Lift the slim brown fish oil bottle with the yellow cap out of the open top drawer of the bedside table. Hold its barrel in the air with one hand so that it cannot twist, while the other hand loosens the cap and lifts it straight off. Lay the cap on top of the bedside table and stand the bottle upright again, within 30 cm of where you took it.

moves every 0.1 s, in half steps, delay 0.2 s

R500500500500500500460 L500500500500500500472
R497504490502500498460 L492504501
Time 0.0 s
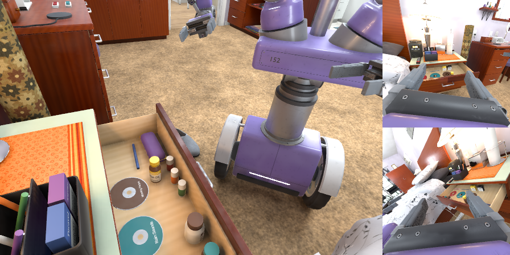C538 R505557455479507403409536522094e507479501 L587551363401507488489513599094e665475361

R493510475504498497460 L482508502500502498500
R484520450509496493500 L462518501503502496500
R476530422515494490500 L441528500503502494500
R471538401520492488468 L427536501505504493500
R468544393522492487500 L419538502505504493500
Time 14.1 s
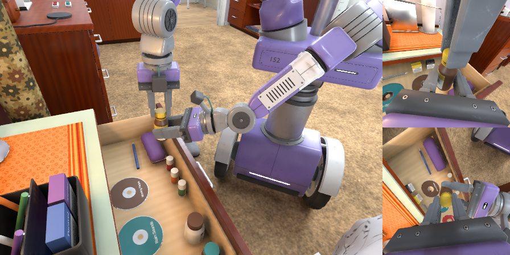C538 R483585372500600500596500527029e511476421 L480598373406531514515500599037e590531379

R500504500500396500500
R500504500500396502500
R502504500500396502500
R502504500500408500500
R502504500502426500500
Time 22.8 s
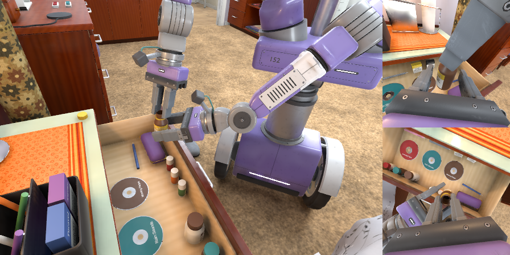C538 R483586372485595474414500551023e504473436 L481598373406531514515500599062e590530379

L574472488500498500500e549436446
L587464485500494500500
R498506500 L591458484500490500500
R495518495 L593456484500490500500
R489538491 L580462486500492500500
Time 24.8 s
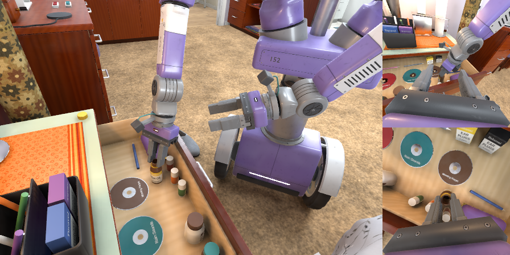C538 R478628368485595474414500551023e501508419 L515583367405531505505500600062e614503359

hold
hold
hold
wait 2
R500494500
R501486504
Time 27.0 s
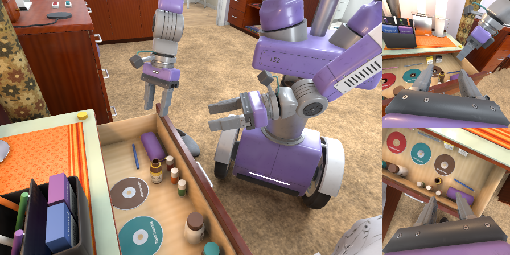C538 R478593386484595474414500551046e502475440 L515583367405531505505500600062e614503359

hold
hold
hold
hold
hold
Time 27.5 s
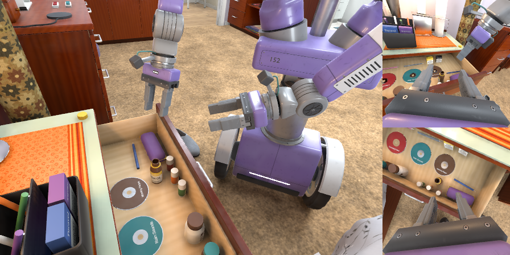C538 R478593386485595474414500551046e502475440 L515583367405531505505500600062e614503359

hold
hold
hold
hold
hold
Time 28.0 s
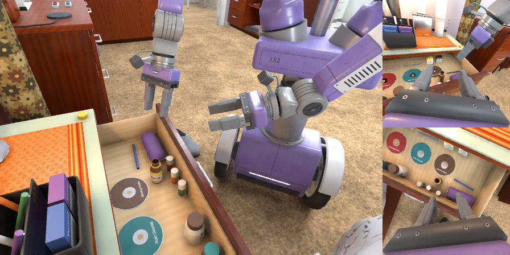C538 R478593386485595474414500551046e502475440 L515583367405531505505500600062e614503359

done
